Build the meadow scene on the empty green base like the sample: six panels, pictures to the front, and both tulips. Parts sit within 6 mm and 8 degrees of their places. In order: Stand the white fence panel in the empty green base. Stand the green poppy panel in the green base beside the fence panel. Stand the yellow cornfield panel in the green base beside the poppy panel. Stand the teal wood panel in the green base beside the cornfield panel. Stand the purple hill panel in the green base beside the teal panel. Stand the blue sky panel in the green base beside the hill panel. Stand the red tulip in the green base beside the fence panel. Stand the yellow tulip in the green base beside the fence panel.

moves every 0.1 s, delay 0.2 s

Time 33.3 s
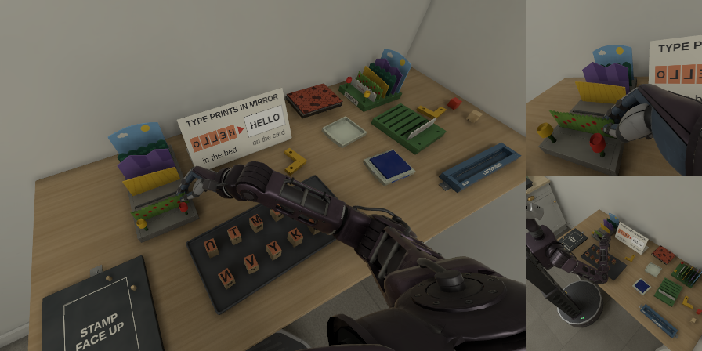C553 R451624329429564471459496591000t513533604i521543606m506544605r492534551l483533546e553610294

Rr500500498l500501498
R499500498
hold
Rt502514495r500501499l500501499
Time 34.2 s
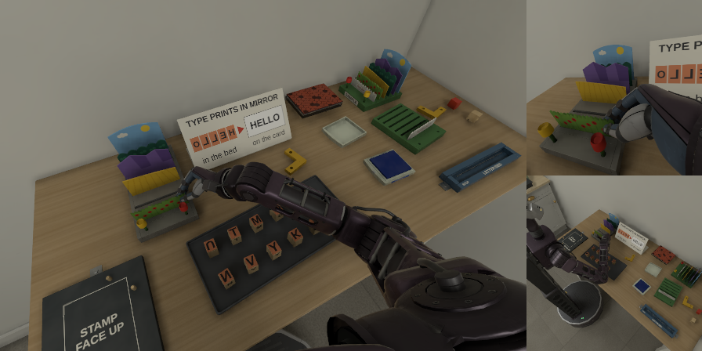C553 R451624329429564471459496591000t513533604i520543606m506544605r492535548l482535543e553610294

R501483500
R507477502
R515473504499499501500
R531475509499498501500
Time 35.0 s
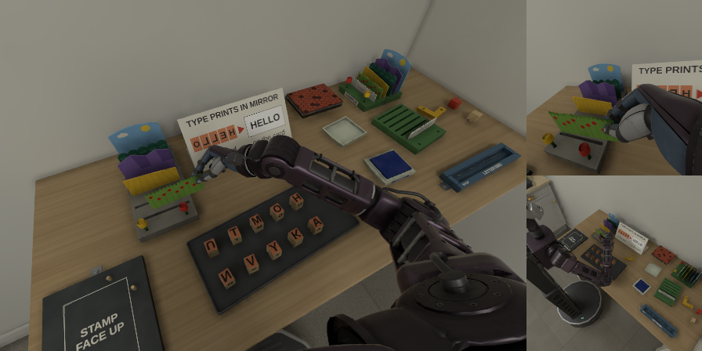C553 R465610333429563468457497590000t513533604i520543606m506544605r491536547l482535543e564602298

R542505514499498502500
R530508509499498501500
R520509506
R509507502
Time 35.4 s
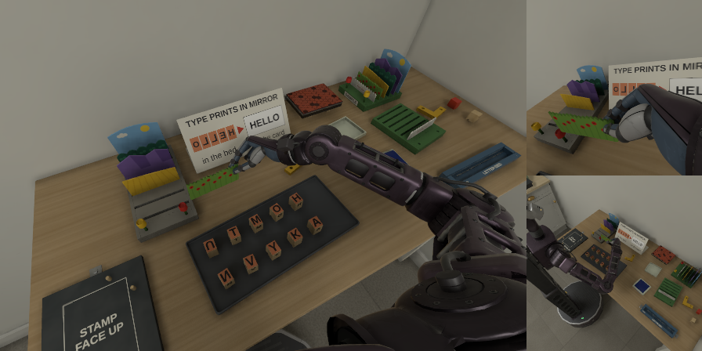C553 R484611339428560464453497588000t513533604i520543606m506544605r491536547l482535543e580592296

R502503500500500500500
hold
hold
R499500499
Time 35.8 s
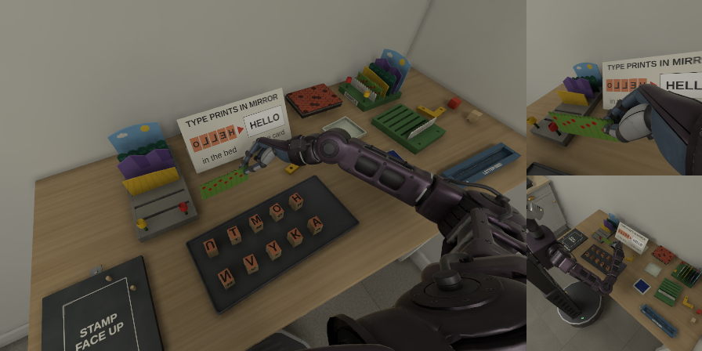C553 R488613340428559463453497588000t513533604i520543606m506544605r491536547l482535543e582590294

hold
B500496500
B501490500
B502482500
B503475500
B504467501
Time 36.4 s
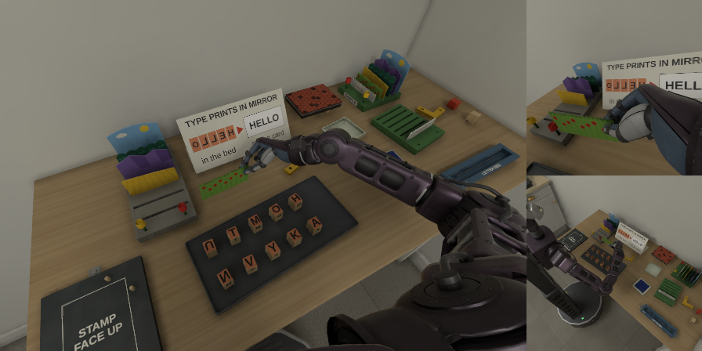C553 R488613341429560463453497588000t513533604i520543606m506544605r491536547l482535543e583591294

B505462501
B505456501
B505451501
B506446501
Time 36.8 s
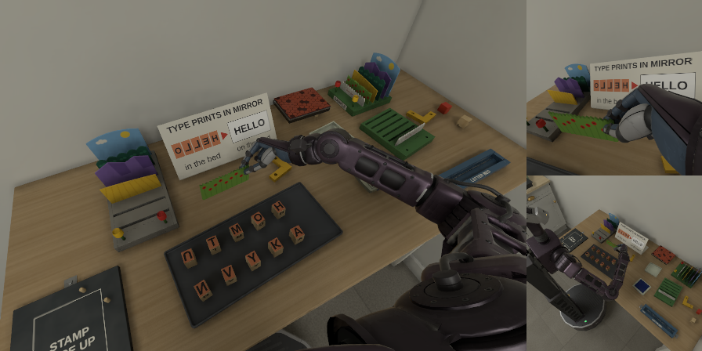C553 R488613341428559463453497588000t513533604i520543606m506544605r491536547l482535543e583590294

B507443500
B507441500
B507439501
B507438501
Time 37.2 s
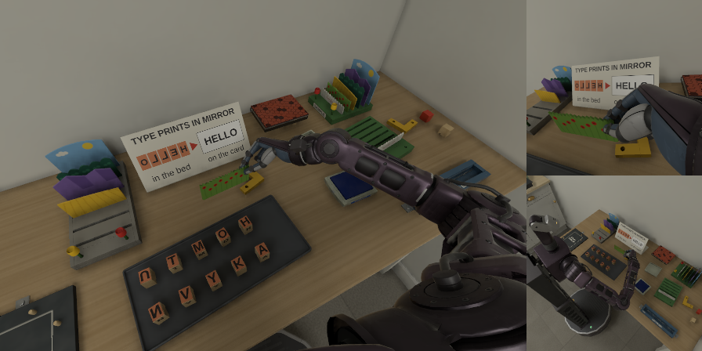C553 R488613341428560463453497588000t513533604i520543606m506544605r491536547l482535543e586590295

B507437501
B507438501
B507439501
B506442501
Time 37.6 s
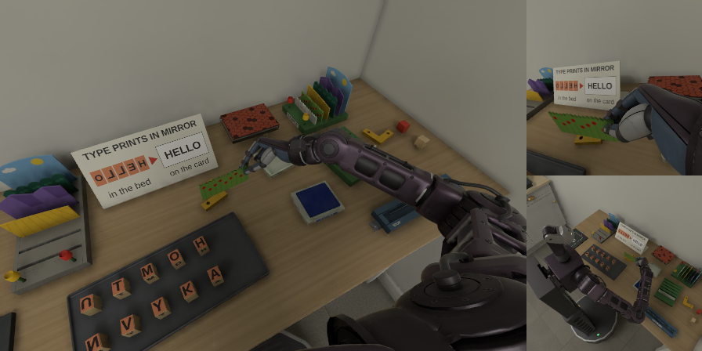C553 R488613340428559463453497588000t513533604i520543606m506544605r491536547l482535543e582590294

B506445501
B506450501
B505455501
B504460501
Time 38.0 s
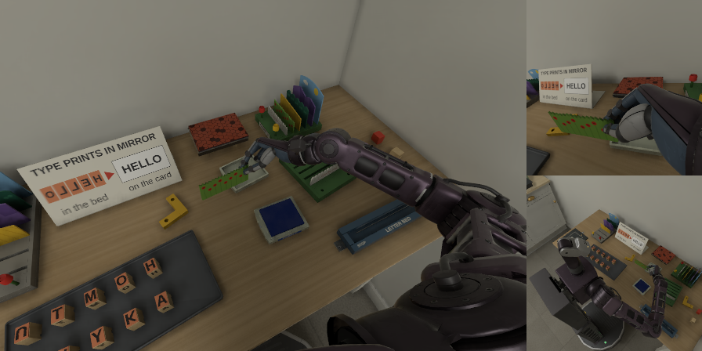C553 R488613340428559463453497588000t513533604i520543606m506544605r491536547l482535543e582590294

B504467500
B503473500
B503480500
B502487500
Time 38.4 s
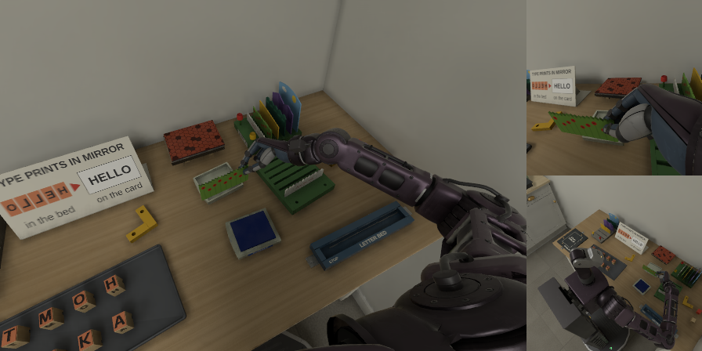C553 R487613340428559463453497588000t513533604i520543606m506544605r491536547l482535543e581590293

hold
hold
hold
R509498501 B500500500
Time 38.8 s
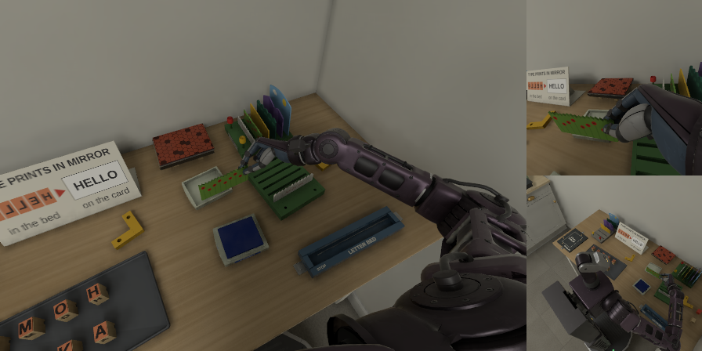C553 R487613340428559463453497588000t513533604i520543606m506544605r491536547l482535543e582590293

R521498506
R536498510499500501500
R545499512
R552499514498499501500
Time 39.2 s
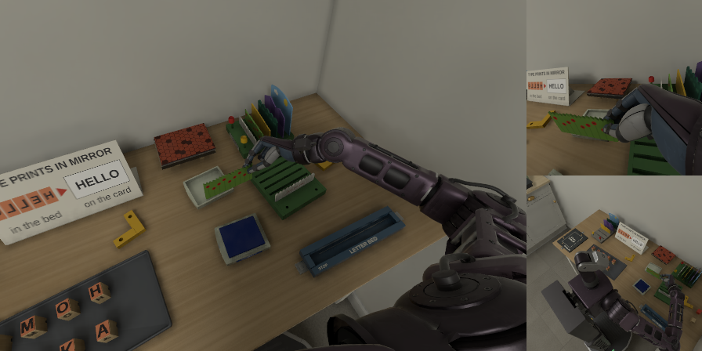C553 R492613341428560463453497588000t513533604i520543606m506544605r491536547l482535543e585589293

R555501515498499502500
R551504514
R543507511499499501500
R529510508
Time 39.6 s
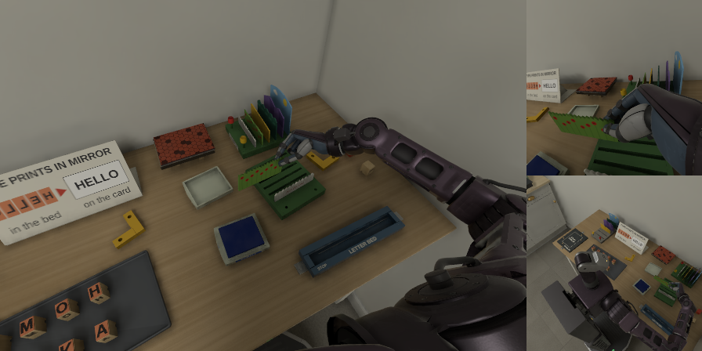C553 R511613347428557461452498588000t513533604i520543606m506544605r491536547l482535543e591585288

R517512504
R507508502
R502503500
hold
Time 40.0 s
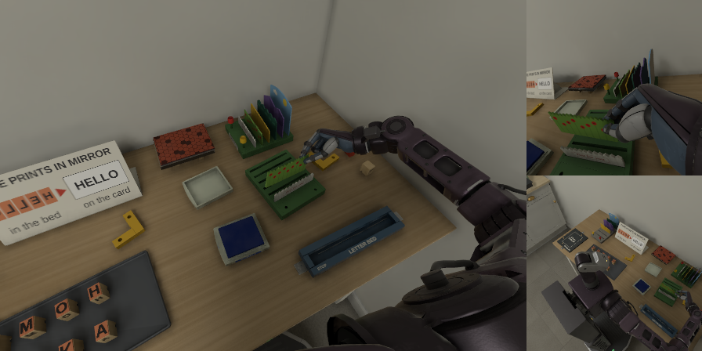C553 R524616351427556460451499587000t513533604i520543606m506544605r491536547l482535543e591586286

R499500499
hold
R500502499
R501507500501500501500
R501509500
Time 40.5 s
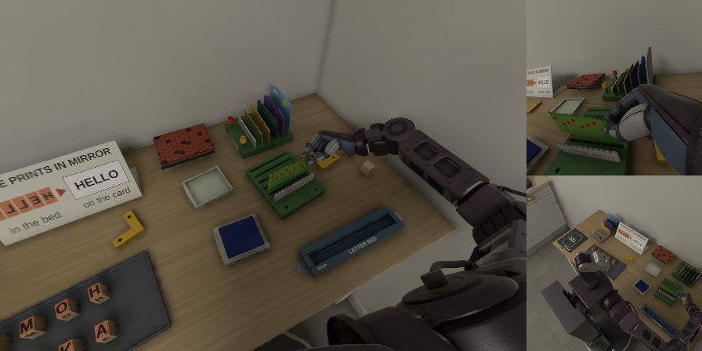C553 R525617351427556460451499587000t513533604i520543606m506544605r491536547l482535543e591586286

R500507500500499501500
R499505499
R499506499
R499506499
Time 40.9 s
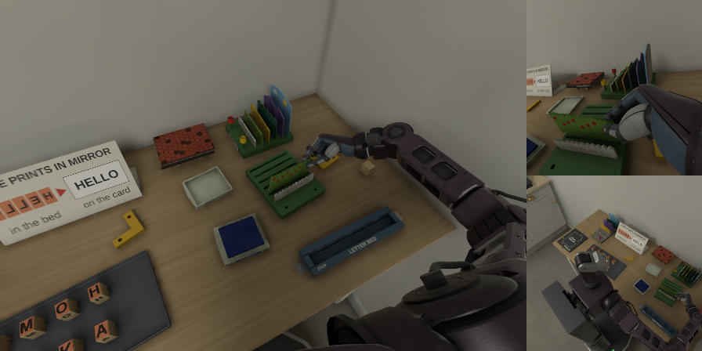C553 R526620351427555460451498587000t513533604i520543606m506544605r491536547l482535543e590588286

hold
hold
hold
R500502500501500498500
